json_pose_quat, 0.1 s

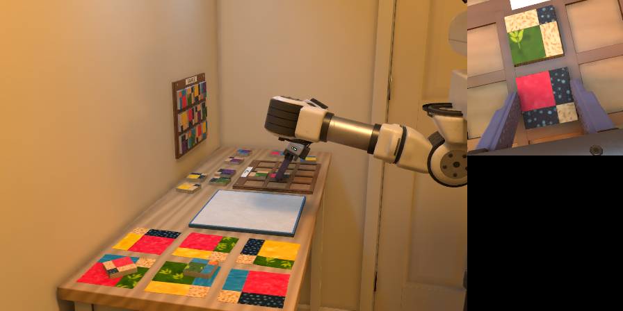R 659 -388 827, 46 0 -89, -1 -100 0, 55. Base. Camera 445 1055 1283, 24 -93 -26, -97 -24 -1
{"arm": {"position": [0.659, -0.388, 0.827], "rotation": [0.002, 0.972, -0.002, 0.234], "gripper": 0.055}, "base": [0.000, 0.000, 0.000]}

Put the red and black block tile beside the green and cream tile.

{"arm": {"gripper": 0.070}}
